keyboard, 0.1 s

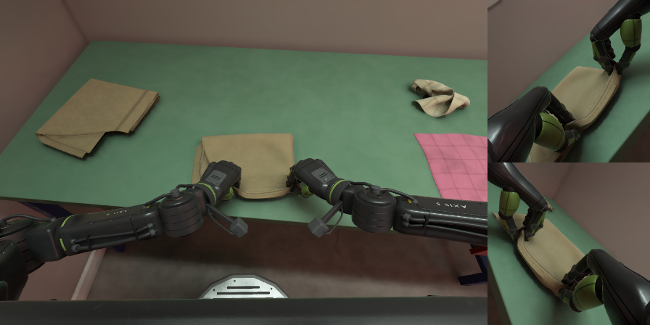R 126 545 289, -22 94 26, -46 -34 82, 1, tips 17 34 124, 21 50 125, 4 49 126, -13 47 122, -28 49 109. L -22 549 286, 17 95 26, -40 31 -86, 5, tips 17 -28 125, 19 -49 125, 5 -48 126, -13 -47 122, -28 -49 109. Base. Head -1 57. Camera 1399, 0 84 55, 100 0 0

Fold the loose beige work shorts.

R> s1 k1 l1 x1 L> x5
